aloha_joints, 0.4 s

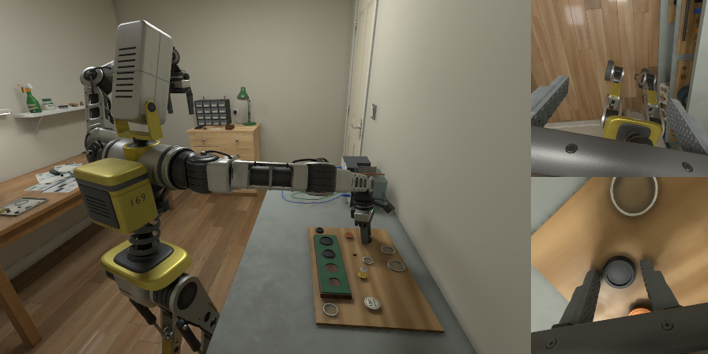R joints 87 73 -112 61 -88 66 -96, 412 -614 24, 0 -16 -99, -100 5 0, 47. L joints 155 31 -120 88 -38 103 -132, 368 166 453, 0 0 -100, 0 -100 0, 110. Torso joints 446. Base. Camera -421 -664 591, 81 45 -39, 47 -88 -4
[2.698, 0.549, -2.093, 1.535, -0.671, 1.794, -2.309, 1.00, 1.511, 1.266, -1.951, 1.073, -1.539, 1.153, -1.681, 0.43, 0.446, 0.000, 0.000, 0.000]

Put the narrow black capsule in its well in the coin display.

[2.698, 0.548, -2.093, 1.535, -0.671, 1.794, -2.309, 1.00, 1.509, 1.264, -1.951, 1.074, -1.539, 1.151, -1.677, 0.24, 0.446, 0.000, 0.000, 0.000]
